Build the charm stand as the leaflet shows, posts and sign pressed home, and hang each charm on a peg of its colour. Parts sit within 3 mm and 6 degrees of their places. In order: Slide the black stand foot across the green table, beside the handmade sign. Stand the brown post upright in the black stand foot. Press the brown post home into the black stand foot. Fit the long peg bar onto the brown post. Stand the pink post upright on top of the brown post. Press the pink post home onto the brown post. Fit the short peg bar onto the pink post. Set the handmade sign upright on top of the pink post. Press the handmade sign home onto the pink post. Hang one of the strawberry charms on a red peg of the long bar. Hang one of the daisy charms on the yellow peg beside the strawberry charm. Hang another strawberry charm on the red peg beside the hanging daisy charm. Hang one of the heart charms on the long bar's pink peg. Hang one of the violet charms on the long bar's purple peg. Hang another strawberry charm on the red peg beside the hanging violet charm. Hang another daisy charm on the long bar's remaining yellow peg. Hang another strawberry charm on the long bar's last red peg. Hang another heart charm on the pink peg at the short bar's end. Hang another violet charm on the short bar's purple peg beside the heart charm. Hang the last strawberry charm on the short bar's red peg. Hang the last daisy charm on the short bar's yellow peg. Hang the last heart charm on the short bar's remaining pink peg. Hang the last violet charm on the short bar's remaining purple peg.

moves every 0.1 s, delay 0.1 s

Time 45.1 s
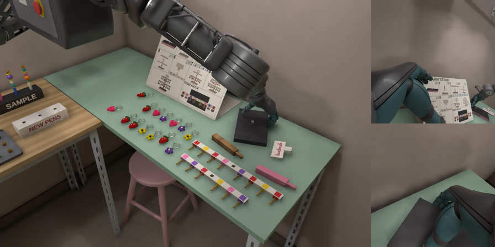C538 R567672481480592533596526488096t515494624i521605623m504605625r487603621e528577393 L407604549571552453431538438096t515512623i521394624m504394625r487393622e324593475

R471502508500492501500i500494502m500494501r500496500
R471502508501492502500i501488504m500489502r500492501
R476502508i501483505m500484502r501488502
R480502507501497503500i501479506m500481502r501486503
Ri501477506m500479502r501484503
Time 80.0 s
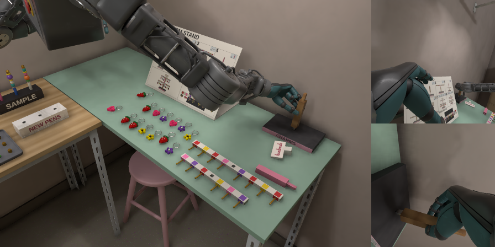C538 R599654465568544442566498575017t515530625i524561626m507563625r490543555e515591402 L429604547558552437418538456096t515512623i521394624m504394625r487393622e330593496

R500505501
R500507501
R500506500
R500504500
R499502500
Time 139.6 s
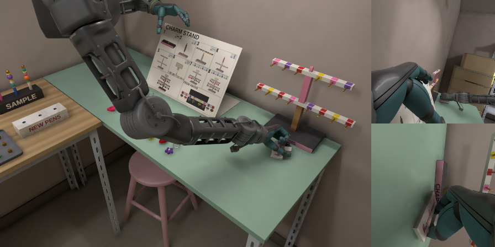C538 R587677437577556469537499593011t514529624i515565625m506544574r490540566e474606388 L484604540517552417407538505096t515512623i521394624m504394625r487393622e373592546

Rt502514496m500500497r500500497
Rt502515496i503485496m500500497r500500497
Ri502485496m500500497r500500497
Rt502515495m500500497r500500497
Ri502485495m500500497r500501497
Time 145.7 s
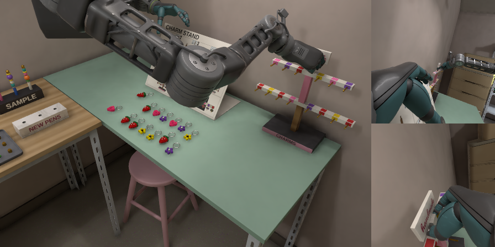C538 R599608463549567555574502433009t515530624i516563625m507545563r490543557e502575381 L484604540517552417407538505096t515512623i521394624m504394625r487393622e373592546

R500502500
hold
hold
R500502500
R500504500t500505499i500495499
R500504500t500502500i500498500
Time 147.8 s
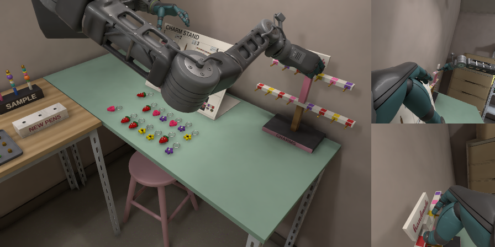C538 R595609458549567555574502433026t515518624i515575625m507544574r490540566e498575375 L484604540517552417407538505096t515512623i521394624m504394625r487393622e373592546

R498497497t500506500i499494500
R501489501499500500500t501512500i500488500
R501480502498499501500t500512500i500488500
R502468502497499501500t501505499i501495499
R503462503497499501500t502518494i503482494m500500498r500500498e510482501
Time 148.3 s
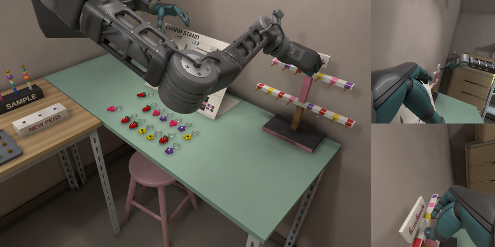C538 R594604457548569555574501433009t515529624i515564625m507544574r490540566e500572374 L484604540517552417407538505096t515512623i521394624m504394625r487393622e373592546

R506466507497499502500t500503499i500496499m499500500r500500499e513482507
R509474511t501515495i502484494m500500498r500500498e513485511
R512488514498499501500t503524488i505476487m500500497r500500497
R512499514t500498501i500503501m500500501r500500501
R508504509t499493502i499508503m500500499r500500499
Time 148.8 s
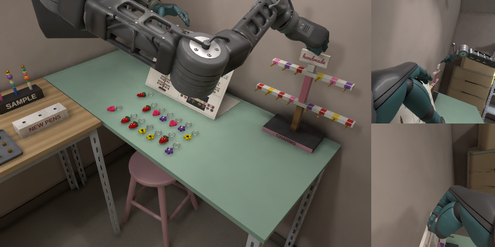C538 R599591462546572552575500434000t516541621i517550621m506544571r490540563e505566380 L484604540517552417407538505096t515512623i521394624m504394625r487393622e373592546

Rt499491503i498511504m500500502r500500503
Rm500500502
R500500500m500500502
hold
hold
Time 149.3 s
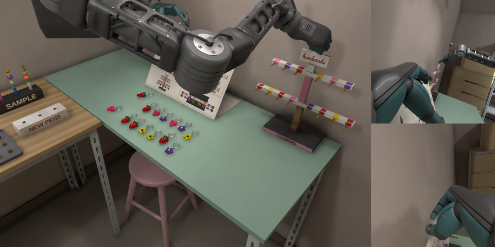C538 R600592463546572552575499434006t515532624i515562626m506544574r490540566e506566381 L484604540517552417407538505096t515512623i521394624m504394625r487393622e373592546

R500505500
R500510500
R500513500500498500500
R500512500500497500500
R501514499500496500500
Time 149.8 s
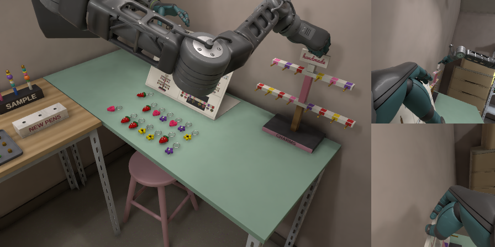C538 R600595464545571553577499436006t517532624i516561625m506544574r490540566e505568381 L484604540517552417407538505096t515512623i521394624m504394625r487393622e373592546

R500515499500496501500
R499518499500495501500i499500500
R498518499500496501500t497504499i500496499m500500499r500500499
R497515497499498501500t497509498i501490497m500500497r500500497
Rt496510497i501489496
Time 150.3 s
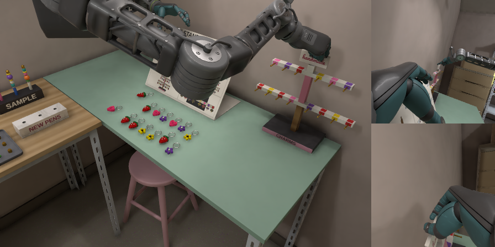C538 R601598465542570557581499441001t521535623i516558625m506544573r490540565e504569380 L484604540517552417408538505096t515512623i521394624m504394625r487393622e373592546

Ri501492497m500500497r500500497
Rt495503499i500496499m500500497r500500497
Rt495499500i500499500m500500497r500500497
R495505497499502502500t494498501i499500500m500500497r500500497
R495495497500504502500t494497501i499501500m500500497r500501497e502495500
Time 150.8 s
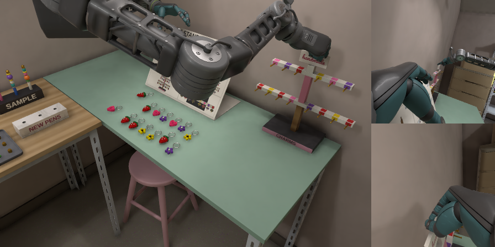C538 R601599464542571556581499441000t521540622i517556624m507544568r490540560e504569380 L484604540517552417408538505096t515512623i521394624m504394625r487393622e373592546

R495486497500506502500t494496501i499502500r500501499e504492501
R496478498500507501500m500500501r500501501e505490502
R498481498500506500500t498497501i500502501m500500502r500500502
R500488500t499496501i499504501m500500504r500499506
hold
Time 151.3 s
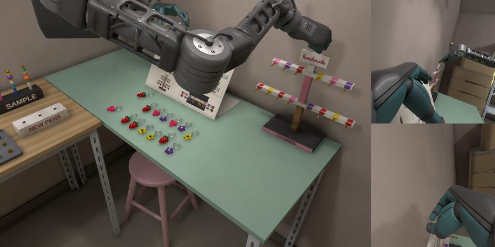C538 R600591463546572552575500434002t515535624i516559625m507544569r490541562e506566381 L484604540517552417407538505096t515512623i521394624m504394625r487393622e373592546

Rr500499504
Ri500501501m500500502r500500502
hold
Rm500500502
R500501500501500499500m499500502
R500501500504500497500
R500502499506500495500m500500502
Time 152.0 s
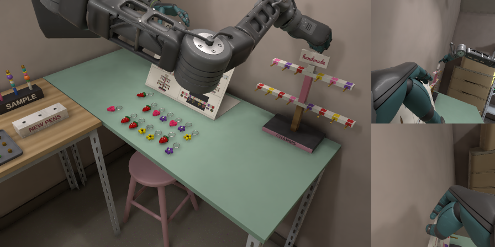C538 R600591463547571553575500434005t515533624i516562626m506544573r490540566e505566380 L484604540517552417407538505096t515512623i521394624m504394625r487393622e373592546

R499503498508500493500m500500501
R499503498508500492500
R499503499508500493500
R500503500508500493500
R500504499508500493500
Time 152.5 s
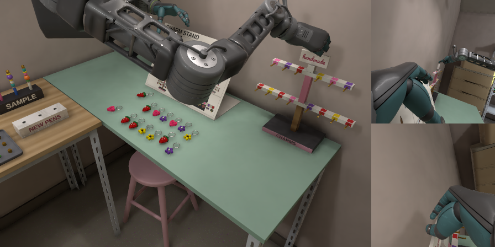C538 R600592463554557562575500434005t515533624i516562626m506544574r490540566e501572377 L484604540517552417407538505096t515512623i521394624m504394625r487393622e373592546

R499504499508500493500
R500503499507500494500
R500501500506500495500
R500501500
hold
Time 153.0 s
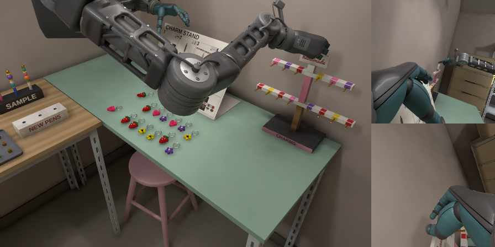C538 R600593463559544568575500434005t515533624i516562626m506544574r490540566e498577376 L484604540517552417407538505096t515512623i521394624m504394625r487393622e373592546

hold
R501506500
R501512500
R500516500500498500500e498502499
R500516499500496500500
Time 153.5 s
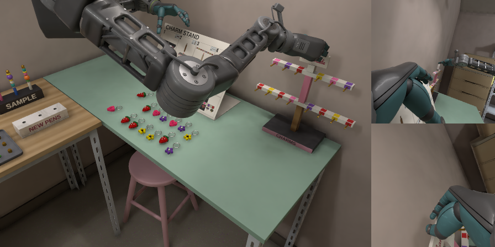C538 R600596463559543568575500434005t515533624i516562626m506544574r490540566e497578376 L484604540517552417407538505096t515512623i521394624m504394625r487393622e373592546

R501517498499495500500
R499521499499495501500
R498520500t495500500
Ri498503500
Rt492499500
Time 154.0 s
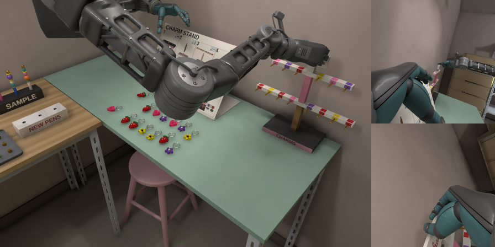C538 R601598464555542572580499440003t520533624i517559625m506544574r490540566e496578375 L484604540517552417408538505096t515512623i521394624m504394625r487393622e373592546

Rt490499500
Ri497504501
R496520498499500503500t489498501
R496526497499498503500t488498500i497504501
R496528497499497503500t487498500i497504501
Rt485497499i496504500
R494527496t484497499
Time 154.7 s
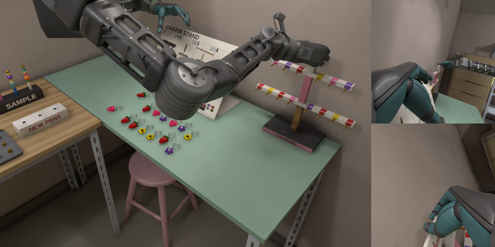C538 R602598464553541575582498443003t521533625i516560625m506544574r490540566e496578374 L485604540517552417408538505096t515512623i521394624m504394625r487393622e373592546

Rt483497499i496505501
Rt482497499
R494528496t481497499i496506501
R493531496t480497499
R493535495t479497498
Rt478498498i496507501
Rt476498498
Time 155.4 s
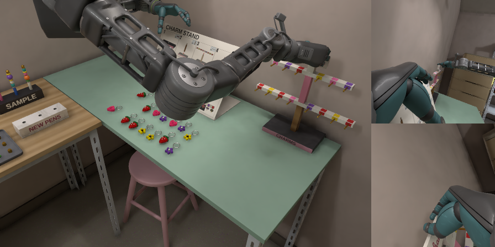C538 R602598464553541575582498443004t521533624i516559625m506544574r490540566e496578374 L485604540517552417408538505096t515512623i521394624m504394625r487393622e373592546

R492535495t475498497i495508501
Rt474498497
Ri495509501
R492530496498503504500t473497497
R492519496498505504500i495509501e500503502
R492508497498507504500i495509501e502499502
R494495497499508503500t473496496e504497503
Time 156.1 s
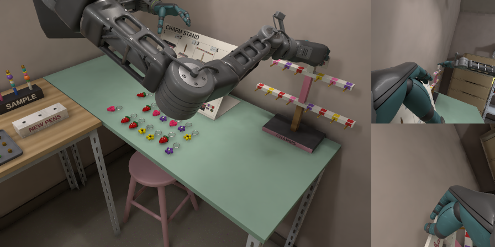C538 R601597464555542572579499439005t517534624i515564626m506544574r490540566e497578375 L484604540517552417408538505096t515512623i521394624m504394625r487393622e373592546

R495486497499507502500e504495502
R495480497i499498500
R497483497i501494499
Rt494498499i501494499
R500497500t512501503i501496499
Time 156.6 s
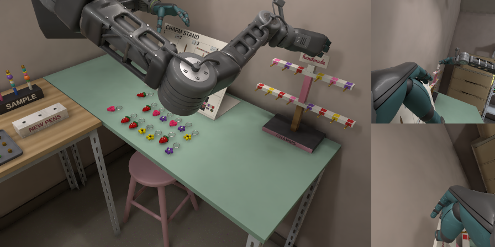C538 R600590463559544568575500434009t493530621i515563626m506544574r490540566e498575375 L484604540517552417407538505096t515512623i521394624m504394625r487393622e373592546

Rt520502504
Rt518503503i500499500
R500501498
R497502488t504501500
R495504476
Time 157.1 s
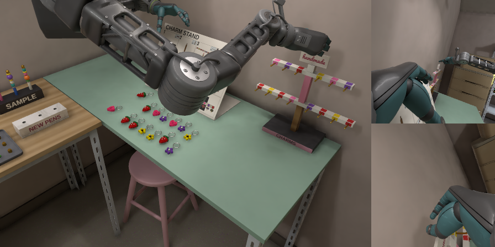C538 R600590462559544568576500435005t514532625i516562626m506544574r490540566e498575374 L484604540517552417407538505096t515512623i521394624m504394625r487393622e373592546

R494512464500499501500e482496472
R497520457e480495471
R501529457500499501500
R505535460499499502500
R509540466
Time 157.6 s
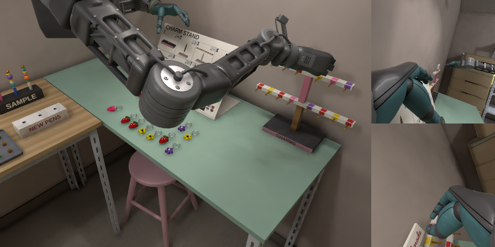C538 R599601442557545569577501436005t515532624i516562626m506544574r490540566e488575362 L484604540517552417407538505096t515512623i521394624m504394625r487393622e373592546

R512542469499500501500
R514545473498500501500e497510504
R515546477498501501500e501510509
R518546480498501501500
R518547482498501502500
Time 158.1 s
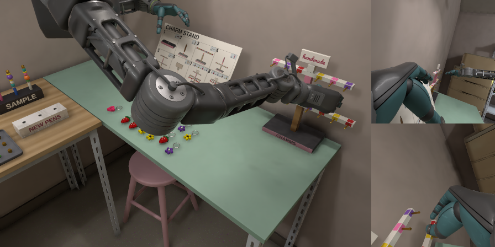C538 R606623429556548567576501436005t515532624i516562626m506544574r490540566e487580364 L484604540517552417407538505096t515512623i521394624m504394625r487393622e373592546

R519547485497501502500
R519545488497501501500
R516538492498501501500
R512528494498502501500
R507515496
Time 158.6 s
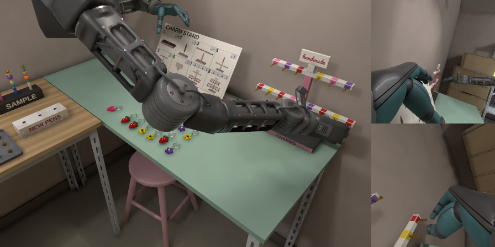C538 R614643423556552565576500435005t515532624i516562626m506544574r490540566e490588378 L484604540517552417407538505096t515512623i521394624m504394625r487393622e373592546

hold
R500500500500500500500
hold
hold
R503500506500502500500
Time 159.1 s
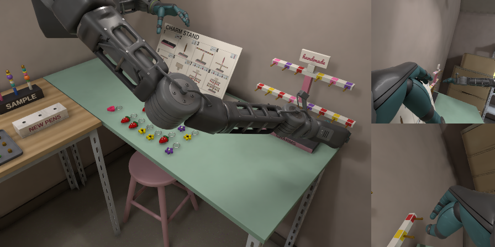C538 R615645423556552564575500434005t515532624i516562626m506544574r490540566e491588379 L484604540517552417407538505096t515512623i521394624m504394625r487393622e373592546

R506500511500503500500
R506500512500503500500
R504500507
R503500502
R502500502
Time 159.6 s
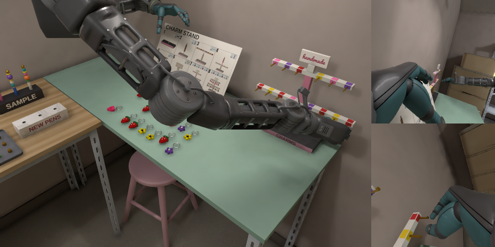C538 R617645427558553562573500432005t515532624i516562626m506544574r490540566e492589384 L484604540517552417407538505096t515512623i521394624m504394625r487393622e373592546

R502500503
R502501502
R501500501
hold
R500500500
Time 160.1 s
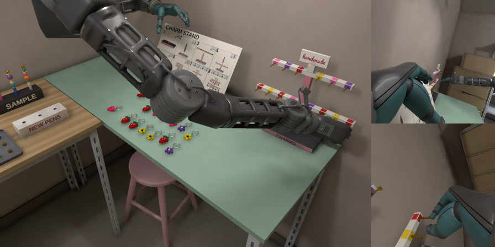C538 R618645428558552562573500432005t515532624i516562626m506544574r490540566e493589385 L484604540517552417407538505096t515512623i521394624m504394625r487393622e373592546

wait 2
R501500501
R501500502
R502500502
hold
R501500501
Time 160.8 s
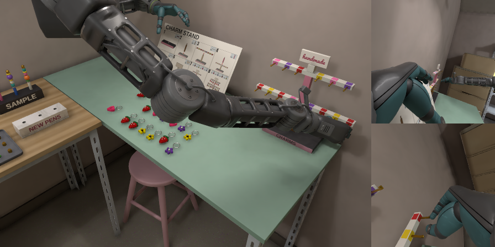C538 R619645428558552562573500432005t515532624i516562626m506544574r490540566e494589386 L484604540517552417407538505096t515512623i521394624m504394625r487393622e373592546

hold
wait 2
R495500495
R491500491
R489500487
R490500489
